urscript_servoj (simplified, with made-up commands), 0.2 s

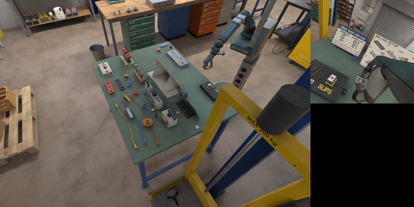R joints -84 46 75 18 25, 111 726 182, -24 13 -96, 43 90 2, 15, tips 17 23 107, 18 61 109, 6 44 68. Torso joints 719. Base. Camera -374 2008 1226, 42 -47 -77, -75 -67 0
servoj([-1.4614, 0.8073, 1.3152, 0.3072, 0.4306])
rq_move(215)
set_thumb([0.017, 0.023, 0.107])
set_index([0.018, 0.061, 0.109])
set_middle([0.006, 0.044, 0.068])
set_torso([0.719])
set_base([0.000, 0.000, 0.0000])

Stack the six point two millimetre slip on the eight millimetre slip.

rq_move(225)
set_thumb([0.017, 0.024, 0.107])
set_index([0.019, 0.058, 0.107])
set_base([-0.032, 0.000, 0.0207])
